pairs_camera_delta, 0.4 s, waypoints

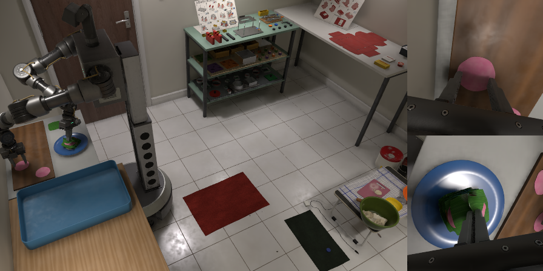R -802 18 1929, -13 92 37, -32 31 -89, 3. L -1027 152 1808, 0 74 68, 90 -29 33, 47. Base. Camera 1376, 1 -74 -67

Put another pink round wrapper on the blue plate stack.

R: position x=+0 y=+15 z=+9 rotation rx=+16.2 ry=+4.1 rz=-4.4 grip=+3 | L: position x=+1 y=+10 z=+9 rotation rx=+0.0 ry=-0.1 rz=+0.1 | base forward=+0 left=+0 turn_left=+0.0
